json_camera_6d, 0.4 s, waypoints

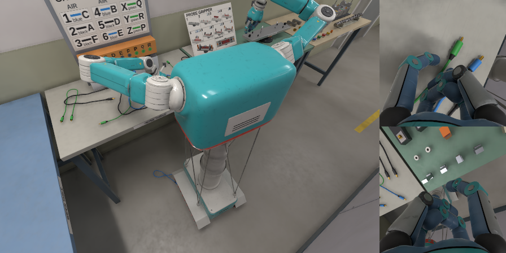R 340 -559 1065, -16 50 85, 71 66 -25, 0, tips 0 17 96, 15 0 123, 0 -16 68, -15 0 123. L -130 -233 1109, 48 44 76, 84 -48 -25, 0, tips 0 -17 96, 15 0 123, 0 16 69, -15 0 123. Base. Camera 1597, 1 -62 -78
{"right": {"position": [0.340, -0.559, 1.065], "rotation": [0.687, -0.561, 0.462, 0.709, 0.658, -0.255], "gripper": 0.000, "thumb": [0.000, 0.017, 0.096], "index": [0.015, 0.000, 0.123], "middle": [0.000, -0.016, 0.068], "ring": [-0.015, 0.000, 0.123]}, "left": {"position": [-0.130, -0.233, 1.109], "rotation": [-0.260, -0.755, 0.602, 0.839, -0.485, -0.246], "gripper": 0.000, "thumb": [0.000, -0.017, 0.096], "index": [0.015, 0.000, 0.123], "middle": [0.000, 0.016, 0.069], "ring": [-0.015, 0.000, 0.123]}, "base": [0.000, 0.000, 0.000]}

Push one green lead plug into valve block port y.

{"right": {"position": [0.341, -0.559, 1.065], "rotation": [0.687, -0.561, 0.462, 0.709, 0.658, -0.255], "gripper": 0.000, "thumb": [0.000, 0.023, 0.084], "index": [0.015, 0.000, 0.123], "middle": [0.000, -0.017, 0.077], "ring": [-0.015, 0.000, 0.123]}, "left": {"position": [-0.113, -0.220, 1.112], "rotation": [-0.382, -0.724, 0.574, 0.807, -0.564, -0.173], "gripper": 0.000, "thumb": [0.000, -0.024, 0.085], "index": [0.015, 0.000, 0.123], "middle": [0.000, 0.017, 0.076], "ring": [-0.015, 0.000, 0.123]}, "base": [0.000, 0.000, 0.000]}
